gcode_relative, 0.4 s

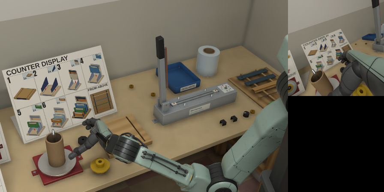R 275 638 144, 21 79 -58, 97 -26 0, 115, tips 20 -27 140, 27 138 141, 5 139 142, -16 138 138. Camera -740 520 1101, 80 -8 -60, -7 -100 4

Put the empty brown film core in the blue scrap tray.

G91 G1 X13.8 Y70.2 Z41.5 A3.1 B-0.8 C0.0 S115.2
M100 (thumb) -0.4 4.0 2.1
M100 (index) -0.1 -12.9 5.5
M100 (middle) 0.1 -13.4 4.9
M100 (ring) 0.1 -14.3 4.8
